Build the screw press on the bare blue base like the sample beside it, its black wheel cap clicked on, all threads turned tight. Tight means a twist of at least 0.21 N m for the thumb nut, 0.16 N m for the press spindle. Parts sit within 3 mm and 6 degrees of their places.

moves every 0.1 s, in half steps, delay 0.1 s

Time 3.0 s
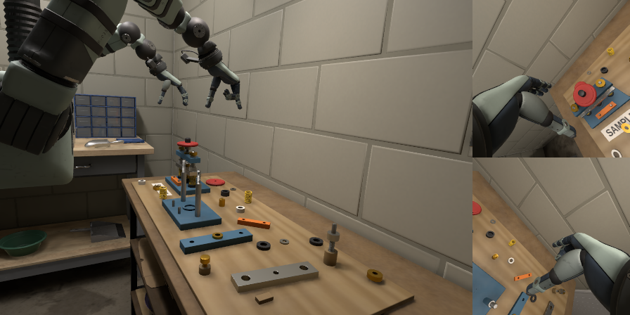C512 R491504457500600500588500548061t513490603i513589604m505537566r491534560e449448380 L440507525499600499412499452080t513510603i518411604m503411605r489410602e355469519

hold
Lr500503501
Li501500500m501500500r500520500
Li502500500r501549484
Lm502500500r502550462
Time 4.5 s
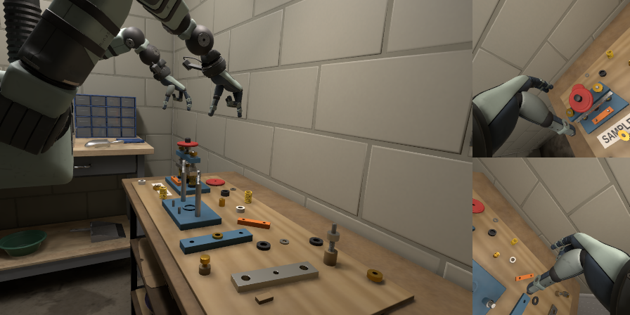C512 R494511453497600504585500552053t513492604i513579604m505536562r491534556e454450375 L446512522501600496413499450077t513506604i520418605m505415605r491466556e359469519

R534588443516484511500t500510494i500492489 L574568463487494492500t500490500i500510500m500511500
R533590441516482511500i500497494 L576570462487492492500t500489500i500510500m500511500
R533592441514482512500i500498497 L575570460489492491500t500489500i500506500m500511500
R534592443514484512500t501497491i500499499 L574570461489492491500t500495500i500504500m500505500
R536592442514484512500t499500489 L574570463488492489500t500496500i500504500m500505500
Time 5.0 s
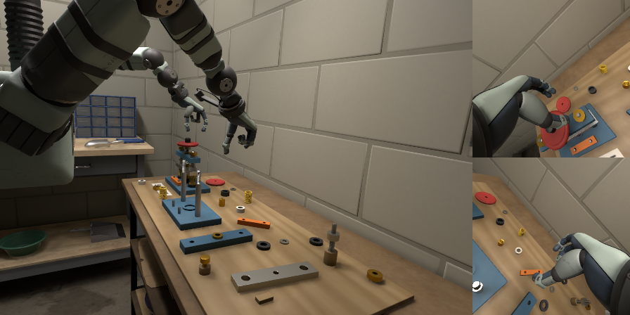C512 R503535439486598516576500565034t513506602i513570591m505536562r491534556e470464354 L466531512508599486417498445046t513491605i520432606m505431605r491466556e374471521

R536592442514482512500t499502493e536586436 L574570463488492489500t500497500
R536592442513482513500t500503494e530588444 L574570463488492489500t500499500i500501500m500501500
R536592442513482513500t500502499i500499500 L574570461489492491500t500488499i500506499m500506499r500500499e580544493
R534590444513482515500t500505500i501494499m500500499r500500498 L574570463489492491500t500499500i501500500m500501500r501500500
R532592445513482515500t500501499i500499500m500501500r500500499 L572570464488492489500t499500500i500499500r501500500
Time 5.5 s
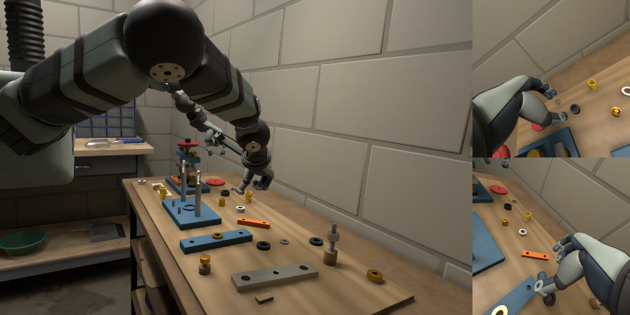C512 R512559424471592525565500576031t513509592i513568591m505536562r491534556e478486337 L486550502517596476421499439033t513483604i520438605m505437605r491466555e395478519

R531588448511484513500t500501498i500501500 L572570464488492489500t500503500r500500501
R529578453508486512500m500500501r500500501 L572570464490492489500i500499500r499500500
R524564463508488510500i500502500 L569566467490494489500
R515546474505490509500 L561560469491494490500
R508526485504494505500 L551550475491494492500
